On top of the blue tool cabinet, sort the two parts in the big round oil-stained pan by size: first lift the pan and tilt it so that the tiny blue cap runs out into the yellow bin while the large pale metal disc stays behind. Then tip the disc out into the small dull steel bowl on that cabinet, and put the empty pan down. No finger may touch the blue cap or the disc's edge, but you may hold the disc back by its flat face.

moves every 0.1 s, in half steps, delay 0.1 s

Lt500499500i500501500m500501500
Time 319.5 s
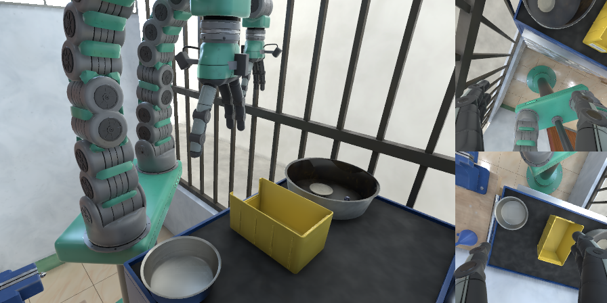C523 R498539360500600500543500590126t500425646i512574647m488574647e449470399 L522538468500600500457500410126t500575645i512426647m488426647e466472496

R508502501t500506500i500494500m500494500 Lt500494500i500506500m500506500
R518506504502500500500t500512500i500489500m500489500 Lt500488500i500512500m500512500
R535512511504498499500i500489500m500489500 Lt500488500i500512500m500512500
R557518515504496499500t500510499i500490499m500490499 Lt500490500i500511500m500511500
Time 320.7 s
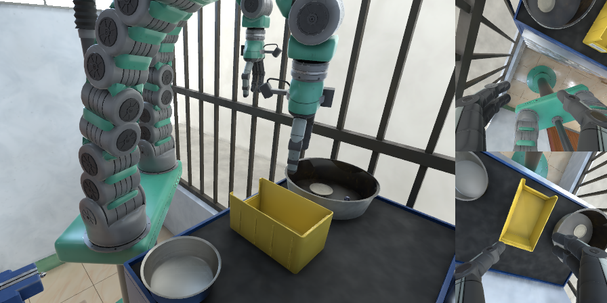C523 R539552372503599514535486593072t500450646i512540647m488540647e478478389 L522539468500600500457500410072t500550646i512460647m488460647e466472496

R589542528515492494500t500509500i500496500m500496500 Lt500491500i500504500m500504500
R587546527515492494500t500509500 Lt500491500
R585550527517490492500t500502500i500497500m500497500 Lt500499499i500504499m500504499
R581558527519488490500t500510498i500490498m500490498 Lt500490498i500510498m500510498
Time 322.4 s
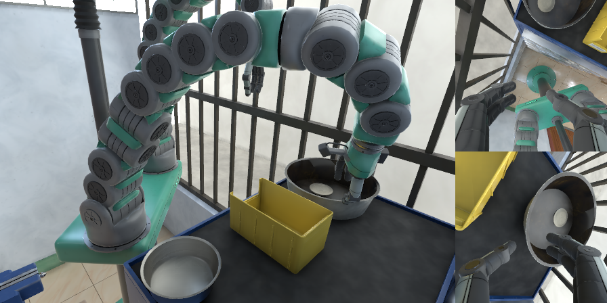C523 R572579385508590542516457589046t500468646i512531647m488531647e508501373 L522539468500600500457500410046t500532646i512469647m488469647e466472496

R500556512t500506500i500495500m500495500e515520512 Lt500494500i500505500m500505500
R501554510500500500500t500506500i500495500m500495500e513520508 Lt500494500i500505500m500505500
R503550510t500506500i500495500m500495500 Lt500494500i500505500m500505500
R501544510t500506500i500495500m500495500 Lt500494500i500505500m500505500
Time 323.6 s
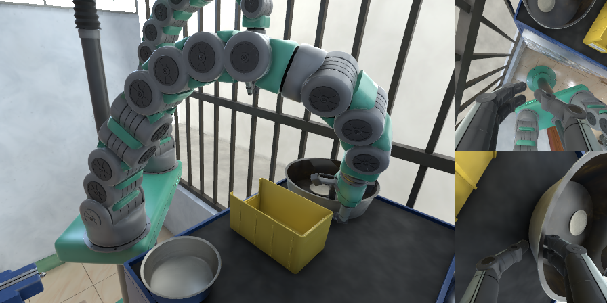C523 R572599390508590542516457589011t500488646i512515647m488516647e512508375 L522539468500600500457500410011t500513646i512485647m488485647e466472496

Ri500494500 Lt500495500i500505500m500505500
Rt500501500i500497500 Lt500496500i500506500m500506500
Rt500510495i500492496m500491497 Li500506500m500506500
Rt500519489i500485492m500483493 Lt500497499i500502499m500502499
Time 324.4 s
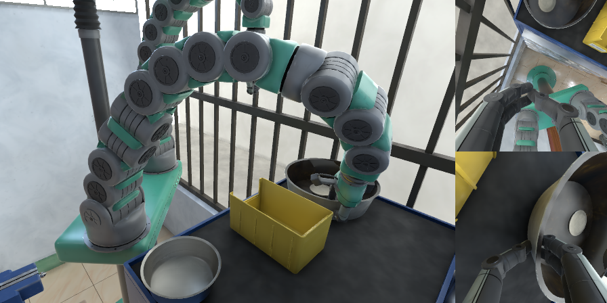C523 R572599390508590542516457589000t500495645i512510646m488511646e512508375 L522539468500600500457500410000t500502644i512495645m488495645e466472496

Lt500495498i500504499m500504499
R500494500502500500500 L505500495t500502501i500499501m500499501
R500486500506500499500 L510500487500502498500t500501500i500499500m500499500
R501482496512500498500 L514500484501504496500t500501500i500499500m500499500
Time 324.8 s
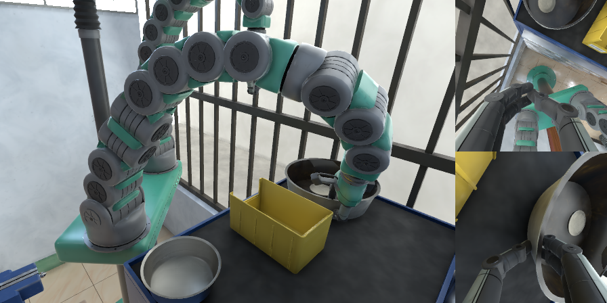C523 R572598390508590543516456588000t500495645i512510646m488511646e512508375 L523538467500600500457500410000t500503645i512495646m488495646e467472496

R499480494521500497500 L517500480499504496500
R499478494529500496500 L519500476499506496500
R497476494533500494500 L524500473501506496500i500501500m500501500
R495470491535500492500t500522487i500478489m500478490 L529500465499508494500t500499500
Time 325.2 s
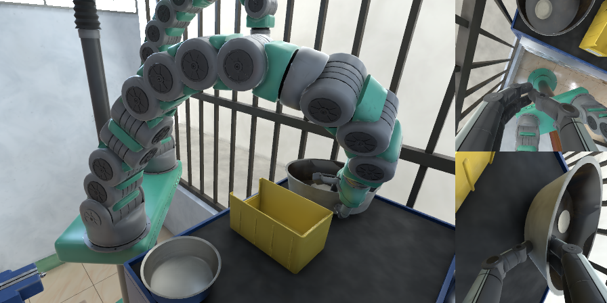C523 R572593389511581558515441580000t500496644i512511647m488512647e510509366 L527539463503600500453501412000t500504645i512495646m488495646e469473493

R497464490535500494500 L536502458499510492500
R494454487523498497500 L550506442499512490500t500499499
R490446487t500520488i500477488m500477488 L564512428497514490500t500499499
R490446483 L566516422498516488500t500498499i500501499m500501499
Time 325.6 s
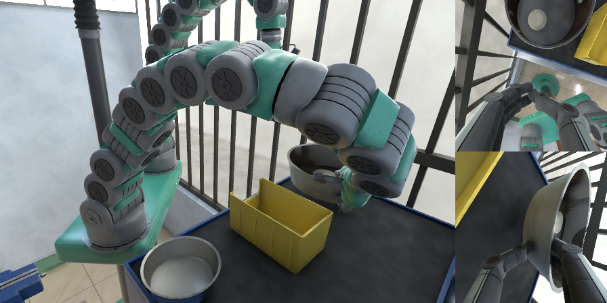C523 R571584387513568572512427567000t500497643i512511647m488512647e507513354 L536540451509600499446504416000t500503644i512495646m488495646e475476485

R488452480 L566520422498516486500
R487462478502498500500 L566528422498518486500
R487470478 L566526424498518486500
R487478478504498501500 L566534424498516486500t500499500
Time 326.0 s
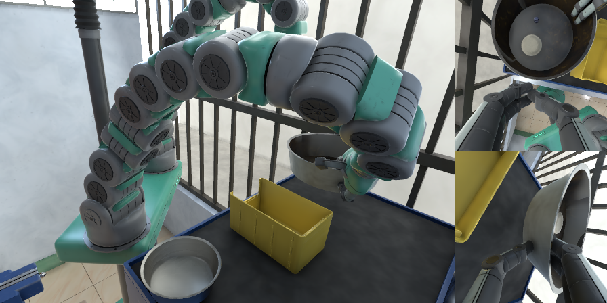C523 R568574382512569572511427568000t500497643i512511647m488512647e503508353 L551544434518598497436509423000t500503644i512495646m488495646e486483473

R487486478t500519489 L564534428496516485500
R490492481 L554532438496514487500
R492496485 L540526453497510492500
R495498491502498500500 L528520469499506494500
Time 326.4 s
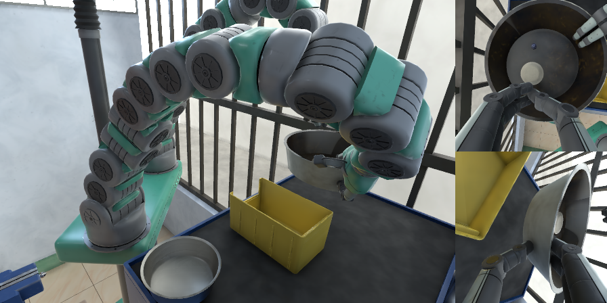C523 R566572378512568572511427567000t500497643i512511647m488512647e501508350 L563550421525597493430513430000t500503645i512495646m488495646e496492462

R497500496 L518512482
R498500498 L509502493499502496500
L502500498
hold
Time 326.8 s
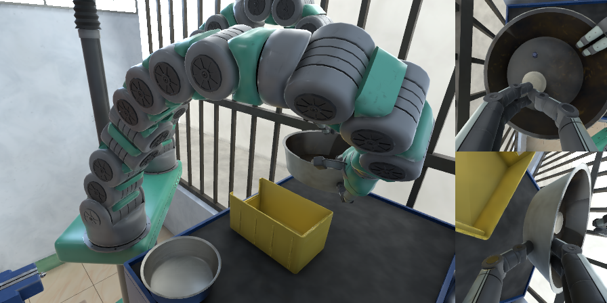C523 R565572377511568572511427567000t500497643i512511647m488512647e501508349 L568553416527596492428515432000t500503645i512495646m488495646e499495459

Rt500518490i500476487m500476487
R500498500502500498500 L500502500
L502518498
L502536498
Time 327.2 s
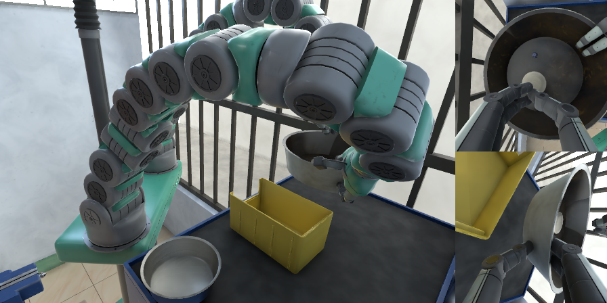C523 R565572377512568573510427567000t500497644i512511647m488512647e500508349 L568554416528596492428515432000t500503645i512495646m488495646e498495459

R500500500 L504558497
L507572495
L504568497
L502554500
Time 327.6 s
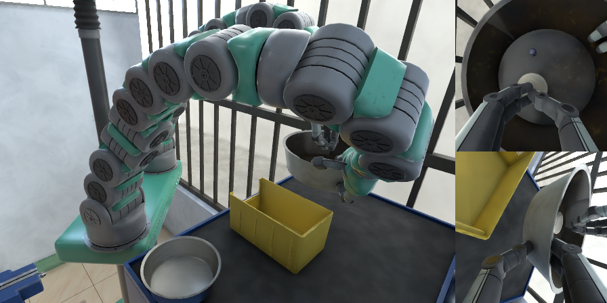C523 R565572377512568573510426567000t500497644i512511647m488512647e500508349 L569567415528596492428515432000t500503645i512495646m488495646e499498458

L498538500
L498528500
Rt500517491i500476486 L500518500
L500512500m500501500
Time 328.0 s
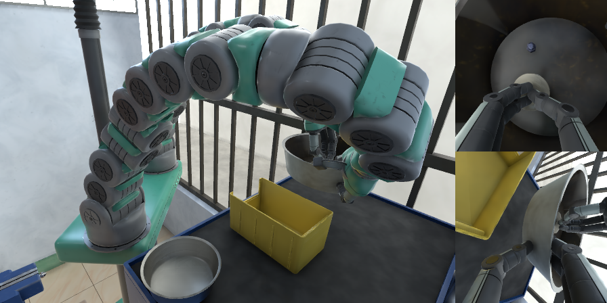C523 R565572377511568572510427567000t500496644i512511647m488512647e500508349 L569575415528596492428515432000t500503645i512495646m488495645e499500457

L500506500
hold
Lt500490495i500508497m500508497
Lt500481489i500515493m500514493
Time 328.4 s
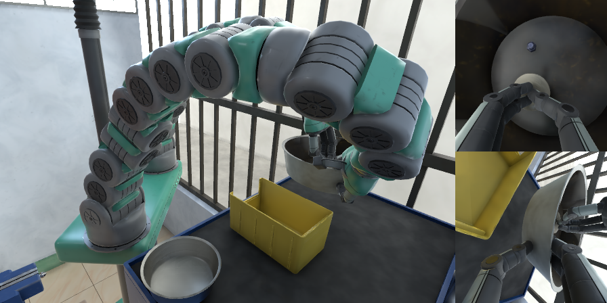C523 R565572377511569571510428568000t500496644i512511647m488512647e501507349 L569576415528596492428515432000t500503645i512495646m488495645e499500457

R500496500 Lt500478485i500518490m500518491
R500490500504500499500 L500500500496500499500t500479486i500517491
R498484500500500498500 L500498498492500499500
R496470498492502497500 L499496494488500498500
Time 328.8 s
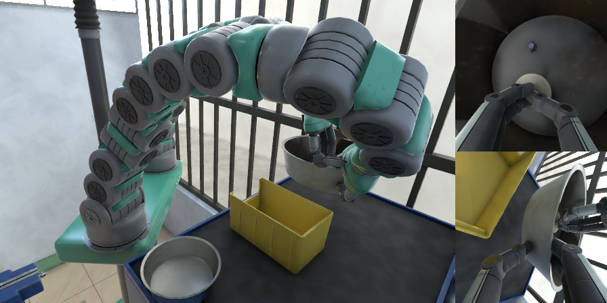C523 R565571377511570571510429569000t500495644i512511647m488512647e500507350 L569575415528595490428514432000t500499643i512497645m488497645e499500458

R495456493486502496500 L494494487482498498500
R488440484479500493500 L485488474474498497500t500487491i500511494m500511494
R479426473473500490500 L479480457466498496500t500493495i500506497m500506497
R469416460473500490500 L471478442464498495500t500499499i500501500m500501500
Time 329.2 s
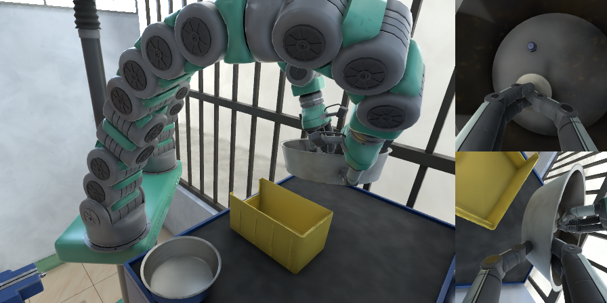C523 R563561374514581556508442581000t500495644i512510647m488512647e496498357 L567572410530592476429505430000t500500643i512497645m488497644e496497463

R464416451473500490500 L463476429467498494500t500503501i500497501m500497502
R462420451473498490500 L462474422465498493500t500503500
R460424451473498490500 L462478421465496493500t500498498i500502499m500501500
R457430454473498489500t500518492m500475486 L464480419465496491500t500488493i500510495m500508496
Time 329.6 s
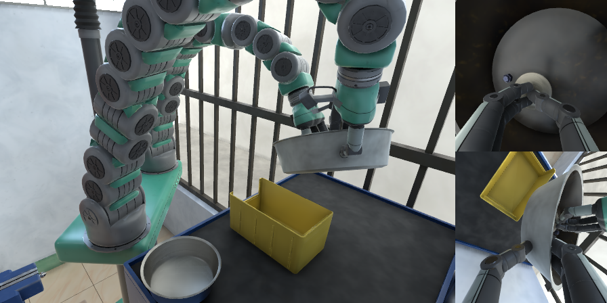C523 R555544363520592533504466594000t500494644i512510647m488512647e486485366 L560566394535581454430490429000t500503643i512495646m488496645e489494466

R455436454476498485500 L462482419467496490500t500479487i500517491m500515492
R455444458478496481500 L464482421470496486500m500515493
R453452460481494477500e420470530 L467484423470494482500t500481488
R452462462483492474500e412476525 L471486428473492478500t500482489
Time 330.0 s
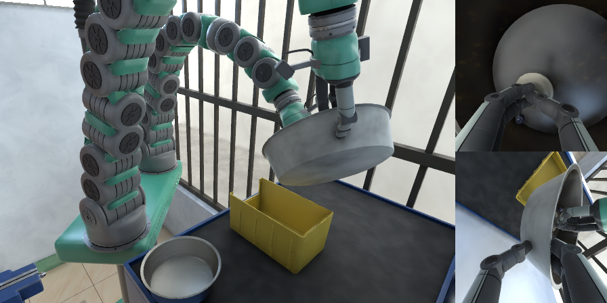C523 R546532352530595509499490600000t500494644i512510647m488512647e472476375 L553561377543565438431480430000t500499642i512498644m488498643e482495464

R449468461485492472500e400484509 L473486430475492475500t500482489i500515492m500515493
R454474468490490470500 L476492436479490473500t500482489
R455482474490490468500 L479492443479490473500
R457486486488490470500 L485496456479490473500m500514493
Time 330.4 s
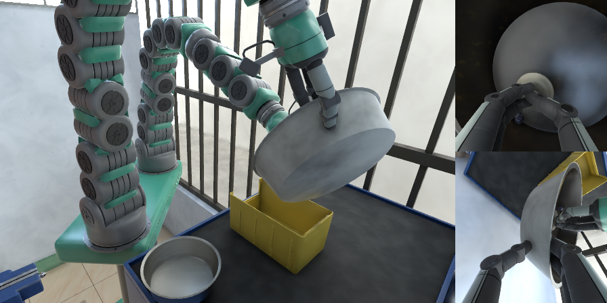C523 R536526343550587496493508599000t500494645i512510647m488512647e452472382 L548557363558545432432481429000t500499642i512498644m488498643e471498455

R462492499487490472500 L490500468477492475500t500488492i500511495m500510496e465538457
R467494520485492474500 L494500483475496477500t500494496i500506498m500504499e489534478
R469494538481494477500 L495500493473498478500t500500499i500501500m500499501
R468492548478496479500 L493496505470498480500t500504501i500497501m500496502
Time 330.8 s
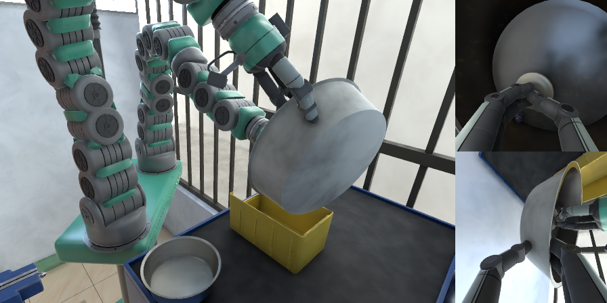C523 R529524343565574486493525597000t500493645i512509647m488512647e431473388 L546556359567525430432481429000t500500642i512497645m488498644e465505448

R467490554478496481500 L491490509470500482500t500499499i500501499m500500501
R467490554480494483500 L491488511472502482500t500489494i500509495m500508497
R469494552482494486500 L490486513474502483500t500481488i500516491m500515492
R471496553484494486500 L488488515476500485500t500481488i500516491m500516492
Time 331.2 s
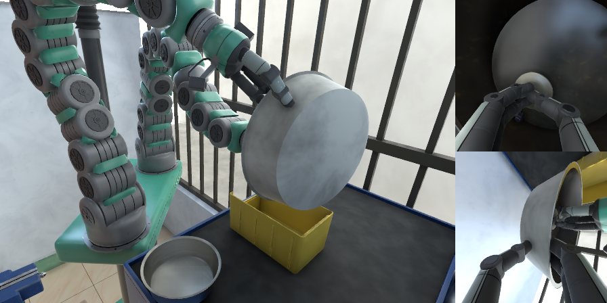C523 R522522354577556470499549587000t500494645i512509647m488512647e415478404 L544554362568498427429476434000t500500642i512497645m488497644e468511450

R469498552485494488500 L488486513476500485500
R471502551485496488500 L486486514476502485500i500515492
R471504551485494488500 L488488517477502487500t500483489
R474506547485494490500m500474485 L488486515479500487500i500515492
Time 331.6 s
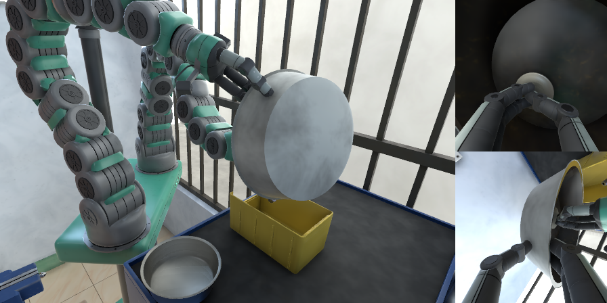C523 R516521363582541461506563577000t500494645i512509646m488512647e404484418 L541551366567479429426472439000t500499641i512498644m488498643e471517450

R479508542489494493500 L491488511481500488500
R486510532495494495500 L493492507485500490500t500485491i500513494m500512495
R491508521498496498500 L496494503491500495500t500491495i500508497m500507497
R498506514 Lt500497498i500503499m500503499
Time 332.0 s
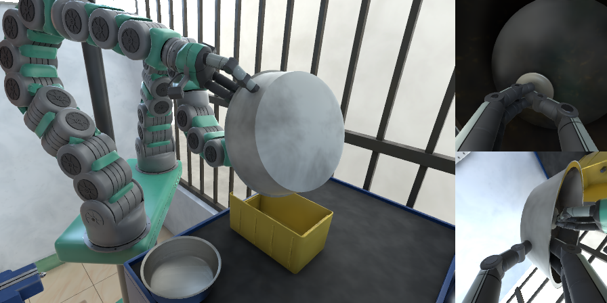C523 R511521369585530458510570570000t500494645i512509646m488512647e396491427 L539549369565467432424471442000t500499641i512498644m488498644e473522449

R501506510 Lt500503501i500498501m500498502
Lt500505501i500497501m500496502
Li500497501
Lt500494497i500505498m500504499
